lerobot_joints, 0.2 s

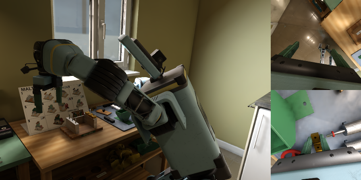R joints 127 86 -110 124 -98 79 -13, 379 -415 18, 0 0 -100, 79 -61 0, 28. L joints -1 135 47 86 126 -96 28, 506 351 338, 0 0 -100, 0 -100 0, 110. Torso joints 344. Base. Camera 32 978 627, 20 -94 -28, -97 -23 7
{"right_j1.pos": 127.5, "right_j2.pos": 85.7, "right_j3.pos": -109.9, "right_j4.pos": 124.4, "right_j5.pos": -97.5, "right_j6.pos": 78.5, "right_j7.pos": -13.0, "right_grip.pos": 25, "left_j1.pos": -1.4, "left_j2.pos": 134.7, "left_j3.pos": 47.3, "left_j4.pos": 86.3, "left_j5.pos": 126.1, "left_j6.pos": -96.3, "left_j7.pos": 28.3, "left_grip.pos": 100, "t1.pos": 344.5, "forward.pos": 0.0, "left.pos": 0.0, "turn_left.pos": 0.0}

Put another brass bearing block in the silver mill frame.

{"right_j1.pos": 127.5, "right_j2.pos": 85.7, "right_j3.pos": -109.8, "right_j4.pos": 124.4, "right_j5.pos": -97.5, "right_j6.pos": 78.5, "right_j7.pos": -13.0, "right_grip.pos": 23, "left_j1.pos": -1.4, "left_j2.pos": 134.7, "left_j3.pos": 47.3, "left_j4.pos": 86.3, "left_j5.pos": 126.1, "left_j6.pos": -96.3, "left_j7.pos": 28.3, "left_grip.pos": 100, "t1.pos": 344.5, "forward.pos": -0.1, "left.pos": -0.1, "turn_left.pos": 0.0}
